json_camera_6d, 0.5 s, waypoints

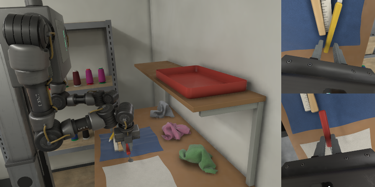R -60 259 948, 1 85 53, 97 -13 18, 17. L -157 219 1223, 6 95 30, -99 1 17, 29. Base. Camera 592, -7 -95 -30
{"right": {"position": [-0.060, 0.259, 0.948], "rotation": [-0.223, -0.512, 0.830, 0.975, -0.128, 0.183], "gripper": 0.017}, "left": {"position": [-0.157, 0.219, 1.223], "rotation": [-0.157, 0.307, -0.939, -0.986, 0.013, 0.169], "gripper": 0.029}, "base": [0.000, 0.000, 0.000]}

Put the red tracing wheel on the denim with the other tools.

{"right": {"position": [-0.060, 0.259, 0.948], "rotation": [-0.223, -0.512, 0.830, 0.975, -0.128, 0.183], "gripper": 0.012}, "left": {"position": [-0.157, 0.219, 1.223], "rotation": [-0.157, 0.307, -0.939, -0.985, 0.014, 0.170], "gripper": 0.024}, "base": [0.000, 0.000, 0.000]}
